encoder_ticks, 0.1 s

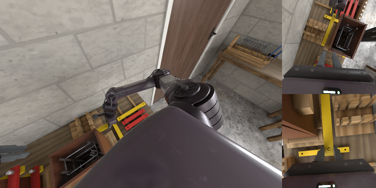R joints 48 43 -77 97 -57 -21 55, 433 -87 128, 9 33 -94, 96 -28 0, 30. L joints 125 53 -120 111 -68 27 60, 460 192 408, 0 -26 -97, -100 -1 0, 21. Torso joints 840. Base. Camera 103 -56 811, 38 -46 -80, -77 -64 0
2590,2535,1177,3156,1403,1808,2668,30,3472,2654,684,3315,1270,2350,2726,21,840,0,0,2048

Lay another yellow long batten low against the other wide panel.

2583,2490,1169,3155,1406,1774,2683,1,3473,2654,684,3316,1270,2350,2726,21,841,0,0,2048
